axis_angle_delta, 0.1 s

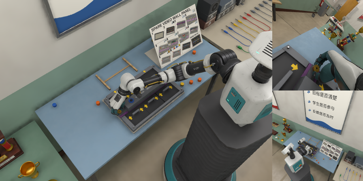R 481 -393 57, 0 0 -100, 93 36 -1, 18, tips 15 29 124, 24 63 125, 6 62 125, -10 43 56, -22 42 51. Base. Camera 711 329 1367, -24 -51 -82, -90 44 -1

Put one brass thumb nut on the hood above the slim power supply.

position: -0.1 0.1 0.0; rotation: 0.00 0.00 -1.00 25.0; gripper: 0.3; thumb: 0.2 1.8 -0.5; index: -0.1 -0.8 -0.2; middle: -0.1 -1.1 -0.5; ring: 0.0 -0.1 0.0; little: 0.1 -0.1 0.0
base: 0.0 0.0 0.0
